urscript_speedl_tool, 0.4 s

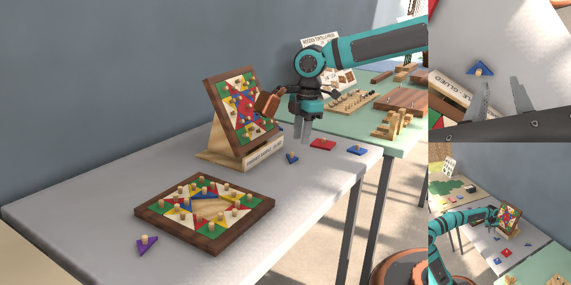R 259 431 1064, -4 100 -2, 34 -1 -94, 34. Base. Camera 526, 0 39 92, 100 -1 0

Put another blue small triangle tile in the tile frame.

speedl(in_tool([0.180, -0.139, -0.014, 0.01, -0.03, 0.12]), a=5)
rq_move(177)
set_base([0.000, 0.000, 0.000])
